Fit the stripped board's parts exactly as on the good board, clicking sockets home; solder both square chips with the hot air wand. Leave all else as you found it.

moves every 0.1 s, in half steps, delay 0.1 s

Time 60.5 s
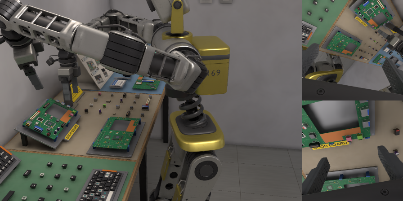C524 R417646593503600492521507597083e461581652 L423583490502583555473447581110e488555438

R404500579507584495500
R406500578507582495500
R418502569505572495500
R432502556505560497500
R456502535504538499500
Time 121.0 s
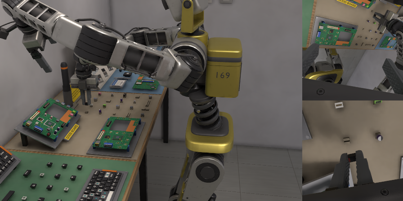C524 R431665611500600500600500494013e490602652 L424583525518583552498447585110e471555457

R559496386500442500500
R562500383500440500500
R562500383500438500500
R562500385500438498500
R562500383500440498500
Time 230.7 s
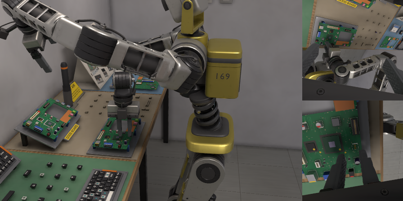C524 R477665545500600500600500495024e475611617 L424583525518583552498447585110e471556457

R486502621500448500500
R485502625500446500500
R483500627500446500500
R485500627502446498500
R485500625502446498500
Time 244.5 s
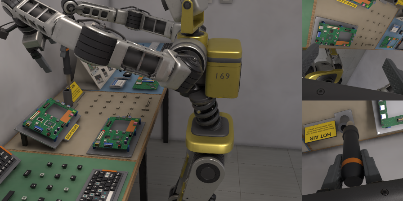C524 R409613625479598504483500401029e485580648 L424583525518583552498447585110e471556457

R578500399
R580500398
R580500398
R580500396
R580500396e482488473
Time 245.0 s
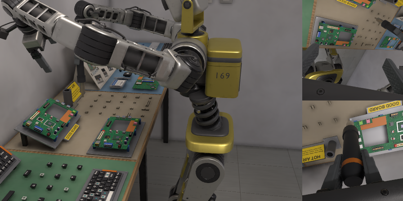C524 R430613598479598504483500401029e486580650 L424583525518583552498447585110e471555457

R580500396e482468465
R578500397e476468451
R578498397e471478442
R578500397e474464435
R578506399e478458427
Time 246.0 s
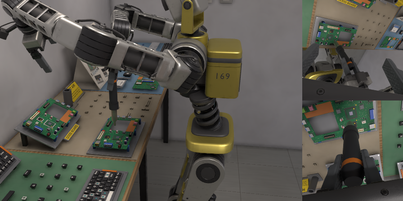C524 R467623550479598504483500401029e474571621 L424583525518583552498447585110e471556457

R503524496
R500510500
hold
hold
hold
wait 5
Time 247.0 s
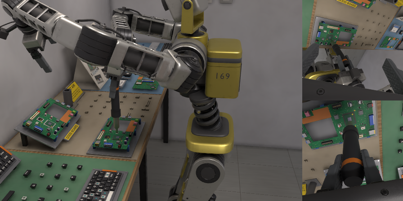C524 R468628549479598504483500401029e473574619 L424583525518583552498447585110e471556457

hold
hold
hold
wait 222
R491498503
R481498503
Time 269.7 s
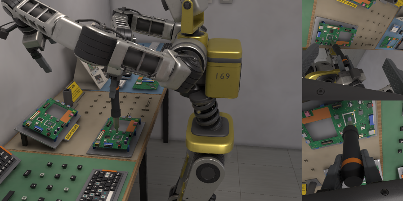C524 R468628549479598504483500401029e473574619 L424583525518583552498447585110e471556457

R464498506
R454498509
R460498508
R475500504
R488500502
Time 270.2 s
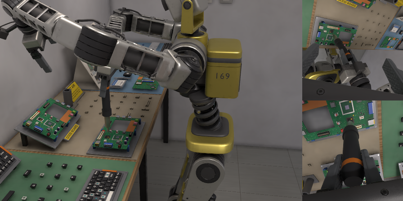C524 R459628551479598504483500401029e473575621 L424583525518583552498447585110e471556457

hold
R500498500
hold
hold
hold
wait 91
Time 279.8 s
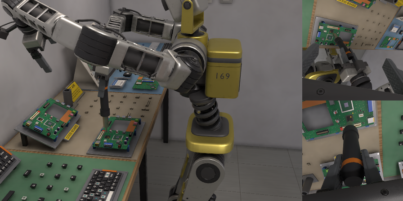C524 R458628551479598504483500401029e473575621 L424583525518583552498447585110e471556457

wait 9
R500490500
R500476502
R491454515
R478438533
R459440562
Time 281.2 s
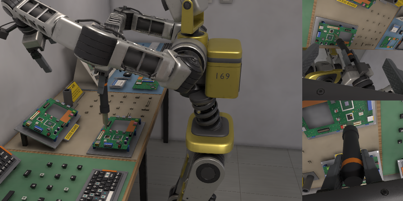C524 R457623552479598504483500401029e474572622 L424583525518583552498447585110e471556457

R441456587
R430476602
R427492608
R427500610
R427500610
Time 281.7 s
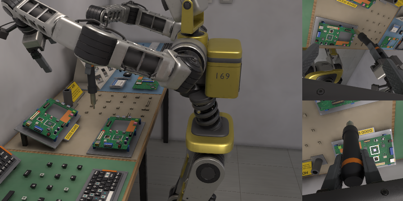C524 R442613575479598503483500401029e481571638 L424583525518583552498447585110e471556457

R427500610
R427498610
R427498610
R427498610
R427500610
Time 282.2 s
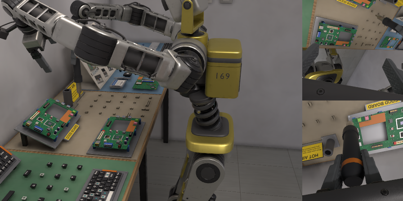C524 R422613604479598503483500401029e486575649 L424583525518583552498447585110e471556457

R428500606500500500500
R436504595
R446508578
R465510551
R482510523
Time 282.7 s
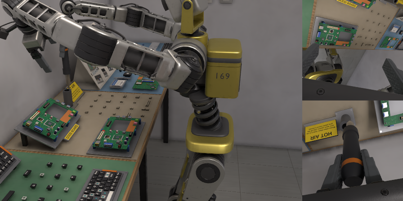C524 R405614631480598503483499401029e484576646 L424583525518583552498448585110e471556457

R493520505
R496532499
R498544498
R500550498
R502552500
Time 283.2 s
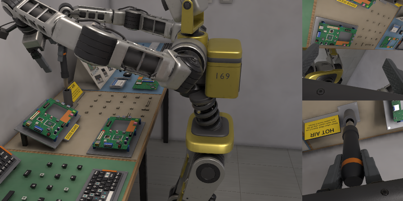C524 R402622634480598503483500401029e483580646 L424583525518583552498447585110e471556457

R502550500
R500544500
R500536498
R500524498
R500516500
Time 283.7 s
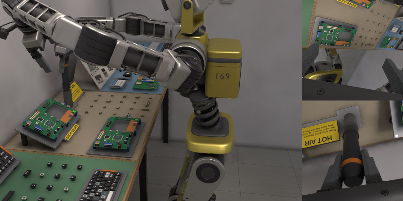C524 R402635634480598503483500401029e484586647 L424583525518583552498447585110e471556457

R500506500
hold
hold
R500500500500500500527
hold
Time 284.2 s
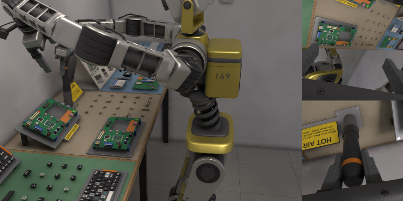C524 R402637634479598504483500401029e484587647 L424583525518583552498447585110e471556457

hold
hold
R500496500
R500488500
R500468500
R500442500
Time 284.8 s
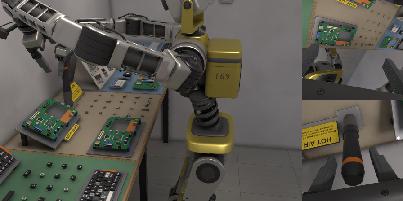C524 R402636634479598503483500401056e484586647 L424583525518583552498447585110e471556457

R500422498
R503414494
R513414480498502498540
R529418458494502497540
R548438431491502494536
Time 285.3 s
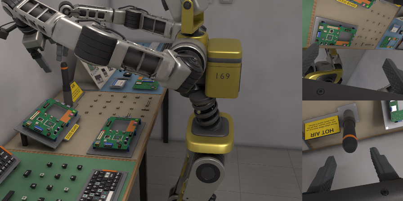C524 R403616633480598503483499402074e483577646 L424583525518583552498447585110e471556457

R564464409489502492500
R572484394487502490500e510490512
R575496389487502490500
R572500396487502490500
R564502409487502492500
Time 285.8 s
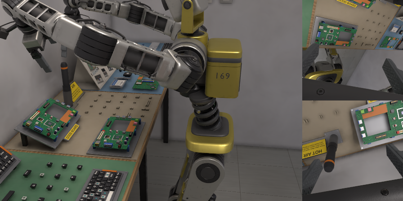C524 R420607609486599494481491402110e486573648 L424583525518583552498447585110e471555457

R546502431491502494500
R527502458495502495500
R511502480
hold
hold
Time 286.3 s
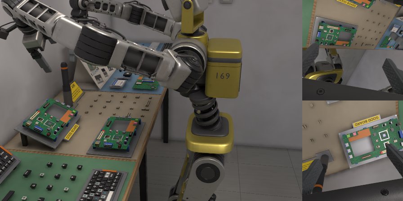C524 R430607593490599488479486403110e485573647 L424583525518583552498447585110e471556457

R500500500
hold
hold
hold
hold
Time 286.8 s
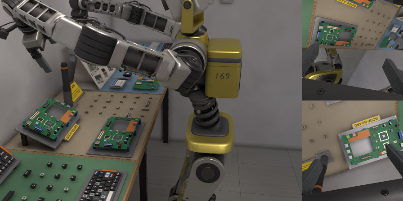C524 R430607593491599488479486403110e485573647 L424583525518583552498447585110e471556457

hold
hold
hold
hold
hold
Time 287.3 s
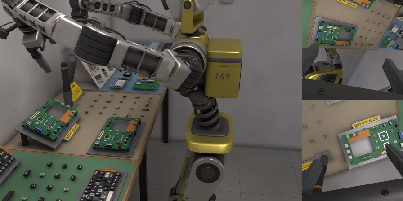C524 R430607593491599488479486403110e485573647 L424583525518583552498447585110e471556457

done
